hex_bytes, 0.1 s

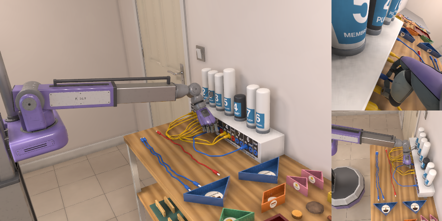R 154 737 1450, 11 97 21, 36 16 -92, 0, tips 16 37 103, 19 59 103, 7 34 78, -8 30 73, -17 31 65. Base. Camera 767, -4 38 92, 99 11 0

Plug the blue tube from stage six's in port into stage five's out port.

7C48057F081D8517F2E988077EB8087EA8128048008008007F48058157FE805811800800800
